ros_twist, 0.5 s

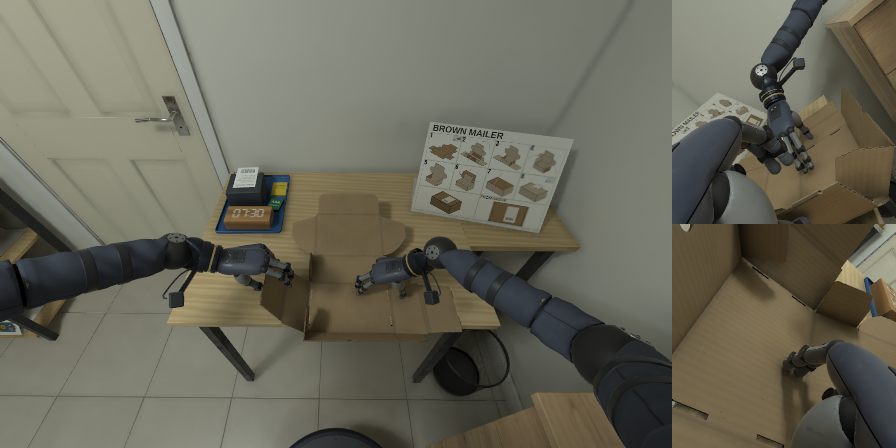R 509 -123 15, 2 3 -100, 15 99 3, 96, tips 15 -11 122, 24 106 124, 6 106 125, -10 40 66, -22 39 60. L 461 139 142, 3 -47 -88, -5 88 -47, 49, tips 15 -16 125, 24 -79 126, 6 -79 125, -10 -40 66, -21 -39 60. Base. Head 0 48. Camera 126 1 718, 67 0 -74, 0 -100 0

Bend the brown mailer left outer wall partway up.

right_twist: {linear: {x: 0.000, y: 0.000, z: 0.000}, angular: {x: 0.00, y: 0.00, z: 0.00}}
right_gripper: {position: 0.088}
right_thumb: {thumb_x: 0.000, thumb_y: 0.000, thumb_z: 0.000}
right_index: {index_x: 0.000, index_y: 0.000, index_z: 0.000}
right_middle: {middle_x: 0.000, middle_y: 0.000, middle_z: 0.000}
right_ring: {ring_x: 0.000, ring_y: 0.000, ring_z: 0.000}
right_little: {little_x: 0.000, little_y: 0.000, little_z: 0.000}
left_twist: {linear: {x: -0.003, y: -0.199, z: 0.050}, angular: {x: 0.11, y: 0.00, z: 0.00}}
left_gripper: {position: 0.049}
left_thumb: {thumb_x: -0.001, thumb_y: 0.002, thumb_z: 0.000}
left_index: {index_x: 0.000, index_y: 0.000, index_z: 0.000}
left_middle: {middle_x: 0.000, middle_y: 0.000, middle_z: 0.000}
left_ring: {ring_x: 0.000, ring_y: 0.000, ring_z: 0.000}
left_little: {little_x: 0.000, little_y: 0.000, little_z: 0.000}
cmd_vel: {linear: {x: 0.000, y: 0.000}, angular: {z: 0.000}}
head: {pan: 0.00, tilt: 0.00}
